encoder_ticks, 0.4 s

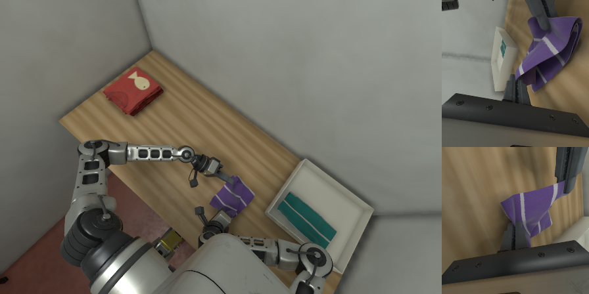R joints 69 6 -114 124 -154 94 39, 290 31 830, 54 13 -83, 84 -9 53, 4. L joints 29 56 -59 108 -61 30 -164, 398 79 869, 22 -90 -38, -10 37 -93, 3. Torso joints 419. Base. Camera 224 61 1653, 31 16 -94, 63 -77 8
2833,2122,746,3459,299,3119,2488,4,2381,2681,1375,3272,1355,2393,184,3,419,0,0,2048

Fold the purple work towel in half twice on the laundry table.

2833,2129,743,3465,286,3114,2494,0,2448,2694,1345,3303,1309,2438,261,5,419,0,0,2048
